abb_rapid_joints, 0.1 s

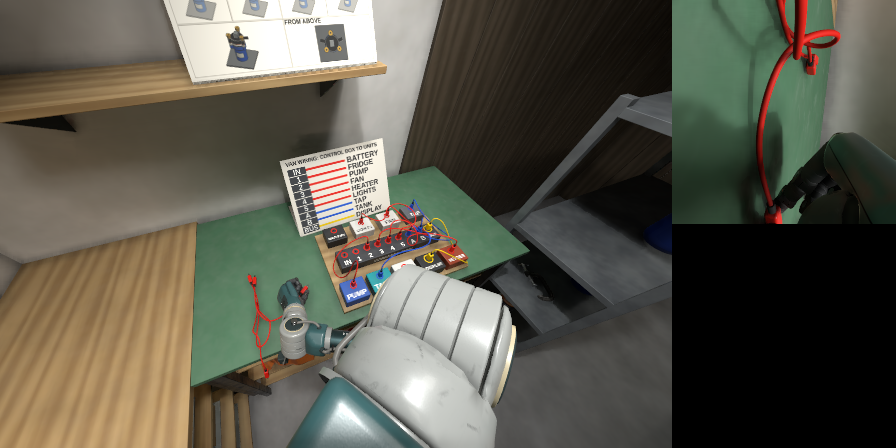R joints -17 21 -25 111 -49 -71 21, 377 -256 813, 6 -76 -64, 100 7 1, 2, tips 15 33 125, 16 57 127, 7 43 74, -10 41 66, -21 39 60. Torso joints 803. Base. Head -54 49. Camera 97 -66 1521, 39 -53 -76, -80 -59 0
MoveAbsJ [-17.2,20.5,-24.9,110.5,-48.9,-71.2,20.7], vmax, fine, tool0;
g_MoveTo 2.1;
Set_thumb [14.8,33.3,125.0];
Set_index [15.7,57.3,127.0];
Set_middle [6.6,43.5,73.8];
Set_ring [-10.2,40.7,66.4];
Set_little [-21.2,39.4,59.7];
Set_torso [802.8];
Set_base [0.0,0.0,0.0];
Set_head [-53.6,49.1];

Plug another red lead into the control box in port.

MoveAbsJ [-17.3,20.6,-24.7,111.7,-48.5,-71.8,19.8], vmax, fine, tool0;
g_MoveTo 0.0;
Set_thumb [16.8,55.3,116.0];
Set_index [19.7,34.3,116.0];
Set_middle [6.6,43.5,70.8];
Set_ring [-10.2,40.7,63.4];
Set_little [-21.2,39.4,56.7];
